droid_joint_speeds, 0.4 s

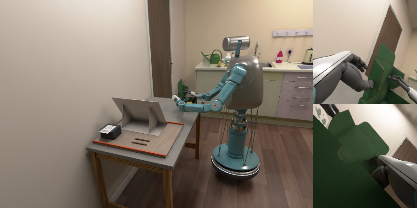R joints 27 22 -67 97 -70 -63 93, 529 -75 71, 82 -3 -56, 57 7 82, 96, tips 13 -34 109, 22 130 107, 4 129 108. L joints 34 25 -20 69 126 -52 -33, 567 129 156, -5 -97 -24, -90 15 -41, 39, tips 14 -21 124, 21 -75 125, 4 -75 125. Torso joints 282. Base. Camera 186 1810 771, 32 -87 -37, -95 -32 -6

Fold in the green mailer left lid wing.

[0.00, 0.00, 0.00, 0.00, 0.00, 0.00, 0.00, 0.00, 0.004, -0.003, -0.006, 0.000, 0.000, 0.000, 0.000, 0.000, 0.000, 0.09, -0.06, -0.17, 0.02, -0.13, 0.09, 0.26, 0.53, 0.000, 0.003, 0.000, 0.000, 0.000, 0.000, 0.000, 0.000, 0.000, 0.000, 0.000, 0.000, 0.000]
